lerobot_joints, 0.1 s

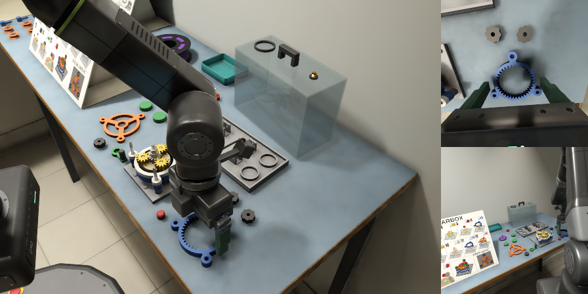R joints 14 40 96 0 44 -35, 485 -173 29, 0 0 -100, 36 -93 0, 100. Torso joints 458. Base. Camera 407 -542 567, 22 70 -68, 95 -31 -1
{"j1.pos": 13.9, "j2.pos": 40.4, "j3.pos": 95.9, "j4.pos": 0.0, "j5.pos": 43.8, "j6.pos": -34.9, "grip.pos": 91, "t1.pos": 458.0, "forward.pos": 0.0, "left.pos": 0.0, "turn_left.pos": 0.0}

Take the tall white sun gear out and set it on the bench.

{"j1.pos": 13.4, "j2.pos": 35.3, "j3.pos": 95.0, "j4.pos": 0.0, "j5.pos": 49.8, "j6.pos": -34.3, "grip.pos": 54, "t1.pos": 458.0, "forward.pos": -0.1, "left.pos": 0.0, "turn_left.pos": 0.0}
